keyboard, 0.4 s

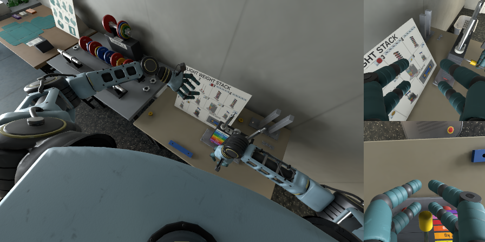R 192 653 106, -2 100 -3, -81 0 59, 8, tips 19 -11 131, 19 13 131, -19 14 131, -19 -13 131. L 60 445 383, 85 51 -8, -9 0 -100, 42, tips 19 29 131, 19 -29 131, -19 -29 131, -19 29 131. Base. Camera 783, 0 90 44, 100 0 0

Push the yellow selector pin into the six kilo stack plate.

R> x8 thumb 0 5 0 index 0 -1 0 middle 0 -4 0 ring 0 1 0
